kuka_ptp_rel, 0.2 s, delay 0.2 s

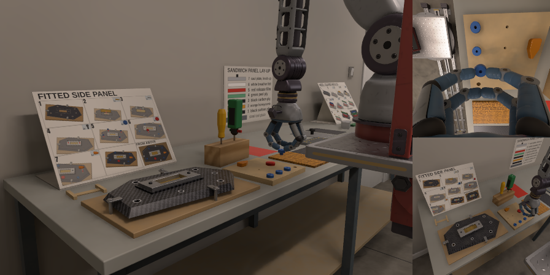R joints 10 33 144 -1 2 -12, 520 -59 83, 1 0 -100, 100 5 1, 15, tips 19 -16 131, 18 15 131, -18 6 127, -18 -7 127. Torso joints 544. Camera -37 820 311, 71 -68 -18, -69 -72 0

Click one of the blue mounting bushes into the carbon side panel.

PTP_REL {A1 -8.42, A2 0.21, A3 -0.81, A4 -4.35, A5 0.48, A6 13.06}
GRIP(0.1)
SET_thumb({thumb_x 0.0, thumb_y -2.0, thumb_z 1.1})
SET_index({index_x 0.0, index_y 2.1, index_z 1.1})
SET_middle({middle_x 0.0, middle_y 1.8, middle_z 0.9})
SET_ring({ring_x 0.0, ring_y -1.3, ring_z 0.5})
